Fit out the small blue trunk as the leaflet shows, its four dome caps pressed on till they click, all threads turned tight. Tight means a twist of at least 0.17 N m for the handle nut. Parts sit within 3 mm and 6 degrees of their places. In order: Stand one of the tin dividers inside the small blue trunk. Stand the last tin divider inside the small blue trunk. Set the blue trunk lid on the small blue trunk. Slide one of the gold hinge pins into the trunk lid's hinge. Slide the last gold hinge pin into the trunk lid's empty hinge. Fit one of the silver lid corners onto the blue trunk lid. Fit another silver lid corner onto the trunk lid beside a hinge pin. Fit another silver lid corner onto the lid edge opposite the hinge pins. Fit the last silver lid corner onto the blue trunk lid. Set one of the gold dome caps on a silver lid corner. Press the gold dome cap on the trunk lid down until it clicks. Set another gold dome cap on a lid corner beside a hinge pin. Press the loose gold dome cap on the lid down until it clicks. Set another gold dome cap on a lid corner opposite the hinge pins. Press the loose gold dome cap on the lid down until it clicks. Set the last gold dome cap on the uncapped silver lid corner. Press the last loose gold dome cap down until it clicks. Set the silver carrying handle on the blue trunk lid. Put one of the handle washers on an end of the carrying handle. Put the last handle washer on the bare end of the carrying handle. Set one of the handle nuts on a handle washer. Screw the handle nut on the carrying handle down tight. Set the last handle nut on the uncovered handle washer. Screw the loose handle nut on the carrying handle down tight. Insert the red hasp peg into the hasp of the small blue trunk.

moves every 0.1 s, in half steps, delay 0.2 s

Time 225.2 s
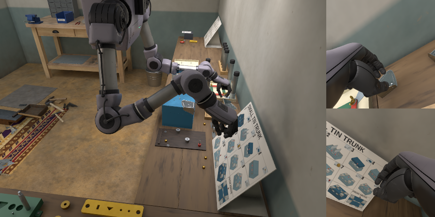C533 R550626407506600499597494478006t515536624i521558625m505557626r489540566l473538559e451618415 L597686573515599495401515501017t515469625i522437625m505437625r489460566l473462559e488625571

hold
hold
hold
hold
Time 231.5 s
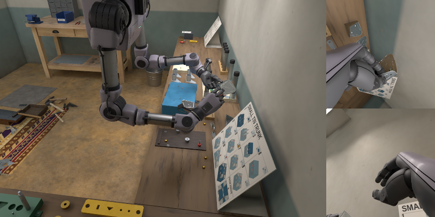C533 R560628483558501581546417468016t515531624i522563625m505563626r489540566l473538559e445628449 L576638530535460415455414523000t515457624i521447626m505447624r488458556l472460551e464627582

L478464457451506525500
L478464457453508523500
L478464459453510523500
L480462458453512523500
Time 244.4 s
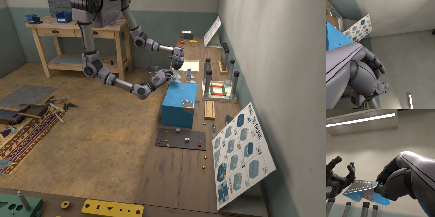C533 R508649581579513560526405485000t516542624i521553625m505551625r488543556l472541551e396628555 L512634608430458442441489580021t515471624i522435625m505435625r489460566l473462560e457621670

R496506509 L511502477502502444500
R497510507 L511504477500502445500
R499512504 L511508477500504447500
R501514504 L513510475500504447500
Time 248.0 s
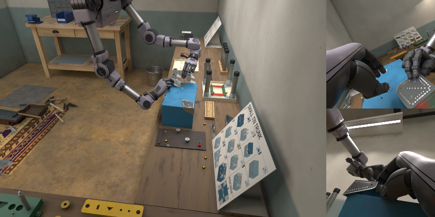C533 R510664580579509560517402493000t515542624i521553625m505551625r488543556l472541551e415627549 L530653581467580450511556582021t515471624i522435625m505435625r489460566l473462560e476608643

hold
L485506489
L470516478
R498500500 L468526476
L480532484
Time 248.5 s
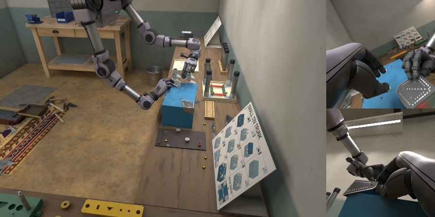C533 R510664580579509560517402493000t515542624i521553625m505551625r488543556l472541551e415627549 L528654580467580450510556582021t515471624i522435625m505435625r489460566l473462560e473610641

L492530492502500498500
L498526498
L500518500500500500500
L500514502
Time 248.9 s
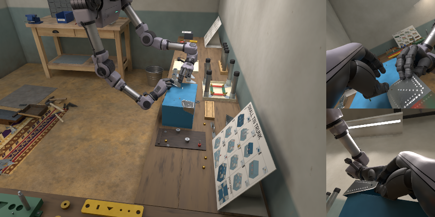C533 R510664580579510560517402493000t515542624i521553625m505551625r488543556l472541551e415627549 L524661577468581450511555583021t515471624i522435625m505435625r489460566l473462560e472610640

L500512500
L500510500
L500508500
Lt500503501
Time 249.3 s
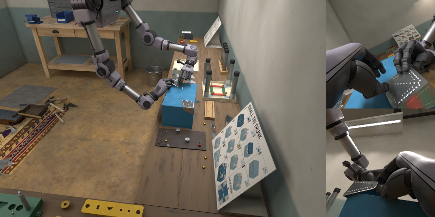C533 R510664580579510560517402493000t515542624i521553624m505551625r488543556l472541551e415627549 L524663577468580450511556582019t515469624i522435625m505435625r489460566l473462560e474609640

Lt499505501
Lt499506502
Rt502523490i499489495m500489494
Rt501508497i500496498m500496498 Lt499507502
Rt500499500i500501500m500501500 Lt499508502
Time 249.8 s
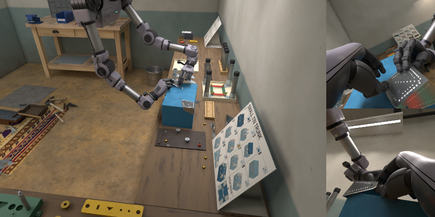C533 R510664580579510560517402493000t515542624i521553624m505551626r488543556l472541551e415627549 L524664577468580450511555583017t516468624i522435625m505435625r489460566l473462560e475608640

hold
Ri500501500 Lt499509501
Rt500500499i500501500m500501500 Lt498509501
Rt500498500i500503500m500503500 Lt498510501
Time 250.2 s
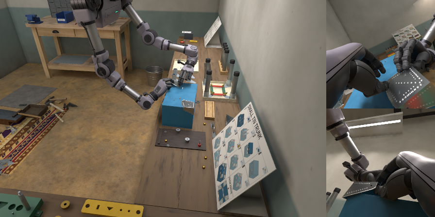C533 R510664580579510560517402493000t516540624i521555625m505553626r488543556l472541551e415627549 L524664577468580450511555582018t516468624i522435625m505435625r489460566l473462560e475608640

hold
Rt499497500i500501500 Lt498510502
Ri500499500 Lt498511502
Ri500498500
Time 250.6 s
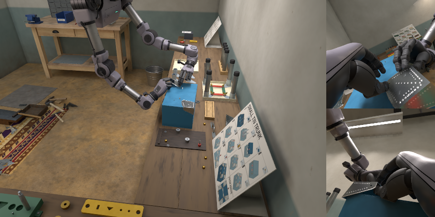C533 R510664580579510560517402493002t516539624i521557625m505556626r488543556l472541551e415627549 L524663577468580450511556582019t516469624i522435625m505435625r489460566l473462560e475608640

R498502498t498497500 L496506501
R495502495 Lt497512502
R490504494t498496501
R490504494 L496508501
R490504494t498496501 Lt497512501
R490504492 L496510501t497513501
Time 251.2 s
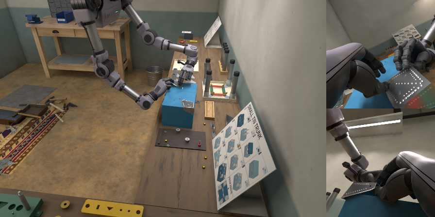C533 R509664579579510560518402493002t516539624i521555625m505556626r488543556l472541551e414627549 L524663577468580450511556582019t516470624i522435625m505435625r489460566l473462560e474608640

R490502492 L496510501
R492500492t498498500
R488498490 Lt496514502
R486498491
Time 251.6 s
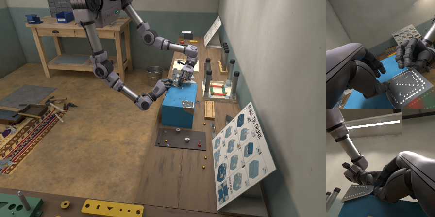C533 R508664578579510560518402493005t515536624i521555625m505556626r488543556l472541551e412627548 L524664577468580450511556582020t516470624i522435625m505435625r489460566l473462560e475608640

R481498488t500501500r500500501l500500501 L497490503
R481500488t501501500i500501500m500502499r500498505l500499504 L499472504
R488502492r500499505l501497505 L510460510t499507501
Rt501501500i500502501m500501500r500499505l501498506 L526458517t502493499
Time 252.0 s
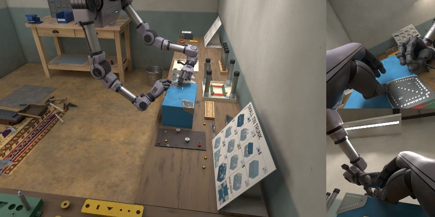C533 R504664575579510560518402493005t514535624i521555625m505556626r488543557l472540551e408628547 L524662577468581450511555583029t513480625i522435625m505435625r489460566l473462560e473610640

R502498500r500499505 L531464522t503489499
Rr500499504l500500503 L522474518t502490499
Rr500499503 L510486510
hold
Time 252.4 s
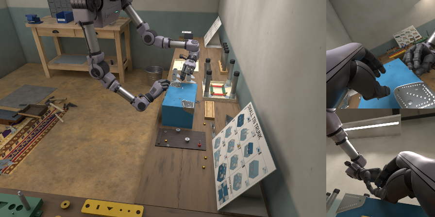C533 R504664575579509560517402493006t515536624i521558626m505557626r489541564l473538558e407628547 L529654581468581450511555583025t514475625i522435625m505435625r489460566l473462560e475608642

hold
Rl500500501
R498498498t500498500i500501500m500502500 L500498502
R490484492t500495500i500505500m500505500 L501488512502494500500
R481470480500502502500t500495500 L500476529506484501500
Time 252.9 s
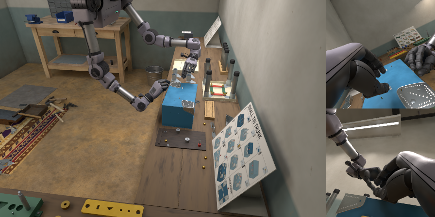C533 R503664575579510560517402493006t515536624i521558626m505557626r489540566l473538559e407628546 L530653581468580450511555582022t515472625i522435625m505435625r489460566l473462560e476608643

R482464465499506513500 L499472558513470503500
R495466450497508523500 L500474584517458504500
R513474440495512534500 L501474594517454504500
R528484434493516543500 L503472594517452504500
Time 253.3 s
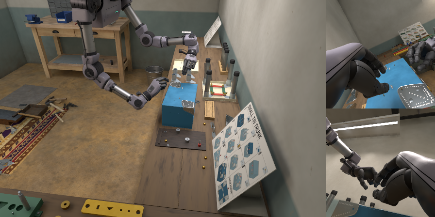C533 R501658569580515558524403493016t515532624i522562626m505562626r489540566l473538560e393627544 L530648591475584451496549587021t515472625i522435625m505435625r489460566l473462560e464618651

R534490433492518547500 L502472592517450504500
R533492435492520545500 L502474590517452504500
R528492442494518538500 L503478577515460505500
R527490449495516532500 L502482565515468503500
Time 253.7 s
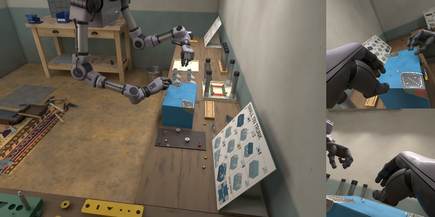C533 R506656555576543549552415494016t515531624i522562626m505562626r489540566l473538560e384625538 L531642611489589457463537585021t515472625i522435625m505435625r489460566l473462560e451624666

R526492453494514528500 L503484559513470501500
R524492454494514530500 L503484561513468503500
R526494453493516532500 L502482563513468503500
R528494451493516532500 L503480567515466503500
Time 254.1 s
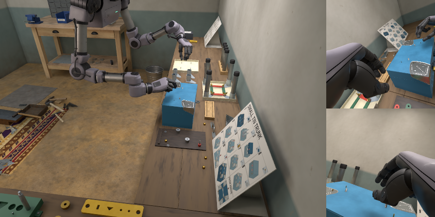C533 R511655543568562540570429491016t515531624i522562626m505562626r489540566l473538560e385626542 L532638626497593464441527576021t515472625i522435625m505435625r489460566l473462560e444625676

R525494455494514530500 L503480577517460502500
R521498465493512524500 L504476583519454504500
R512500481495508515500 L504474589519454504500
L506474591519454504500
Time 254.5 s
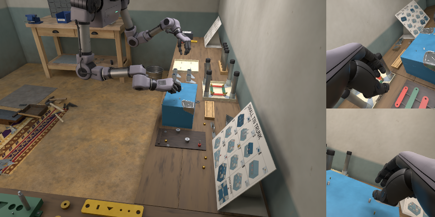C533 R516654533555577532583446486016t515531624i522562626m505562626r489540566l473538560e393628545 L533634642504597476421518559021t515472625i522435625m505435625r489460566l473462560e440623686

L504476591519452504500
L505476587519452504500
L504480573517462504500
L504486552513472503500
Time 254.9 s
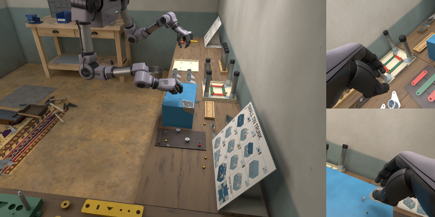C533 R517654532553580529585450485016t515531624i522562626m505562626r489540566l473538560e394628546 L534628662507599491405509529021t515472625i522435625m505435625r489460566l473462560e439620695

L502494526509486502500
L500498508504496501500
hold
L500502500500500500500
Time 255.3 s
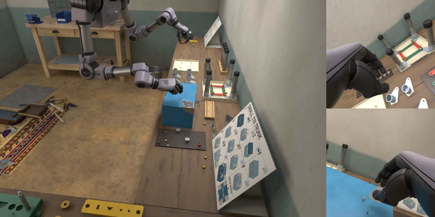C533 R517654532553580529585450485016t515531624i522562626m505562626r489540566l473538560e394628546 L534625672506600500401506513021t515472625i522435625m505435625r489460566l473462560e440619697

hold
B501500500
L500500500 B507501502
B519504504
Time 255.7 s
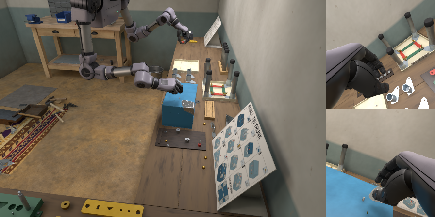C533 R517654532553580529585450485016t515531624i522562626m505562626r489540566l473538560e394628546 L534625672506600500401506513021t515472625i522435625m505435625r489460566l473462560e440619697

B532507507
B544510509
B552512511
R502500500 B558513512
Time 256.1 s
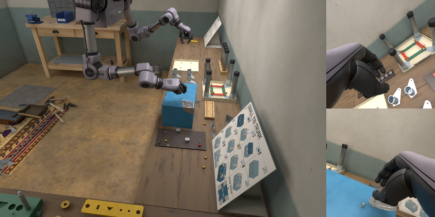C533 R528654533552580530585450486016t515531624i522562626m505562626r489540566l473538560e408628546 L543625674506600500401506512021t515472625i522435625m505435625r489460566l473462560e451619697

B560513513
B559513513
B554513512
B548511510
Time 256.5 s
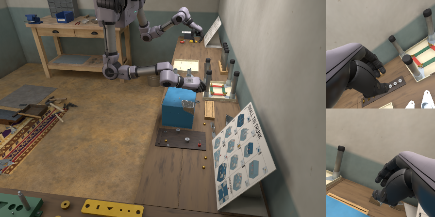C533 R557654538551580532586449489016t515531624i522562626m505562626r489540566l473538560e437628547 L567625679506600500400506508021t515472625i522435625m505435625r489460566l473462560e474619700

B538508508
B526506505
B512503503
hold
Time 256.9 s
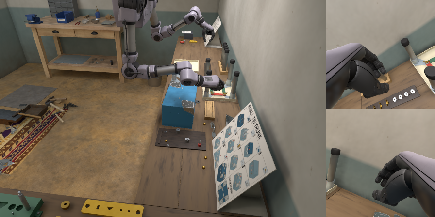C533 R579654543550580533586449492016t515531624i522562626m505562626r489540566l473538560e456628548 L585625684506600500400506505021t515472625i522435625m505435625r489460566l473462560e490619702

hold
hold
hold
hold
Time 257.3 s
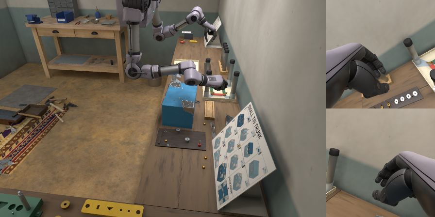C533 R580654543550580533586450492016t515531624i522562626m505562626r489540566l473538560e457628548 L586626685506600500400506505021t515472625i522435625m505435625r489460566l473462560e490619702

hold
R507518491499502506500
R513540480496506515500
R520558471495508521500
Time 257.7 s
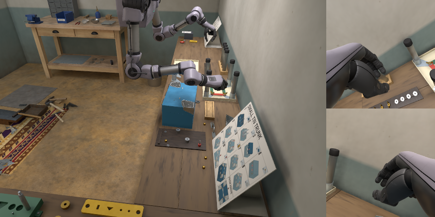C533 R580654543550580533586450492016t515531624i522562626m505562626r489540566l473538560e458628548 L586625685506600500400506505021t515472625i522435625m505435625r489460566l473462560e490619702

R525572464493510525500
R529580460492512527500
R529580462492512529500
R527580462492510529500
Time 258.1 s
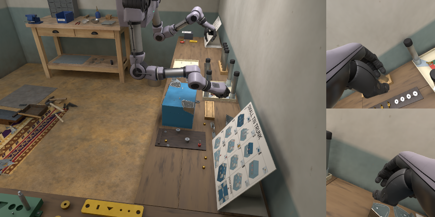C533 R585669536538589527593464488016t515531624i522562626m505562626r489540566l473538560e468628547 L586625685506600500400506505021t515472625i522435625m505435625r489460566l473462560e490619702

R527576462492510527500
R522564467493510523500
R517544477494508517500
R507522489
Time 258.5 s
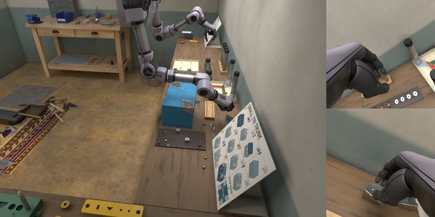C533 R590686528520596521597484482016t515531624i522562626m505562626r489540566l473538560e483625545 L586625685506600500400506505021t515472625i522435625m505435625r489460566l473462560e490619702

R501508496
hold
hold
R501508506
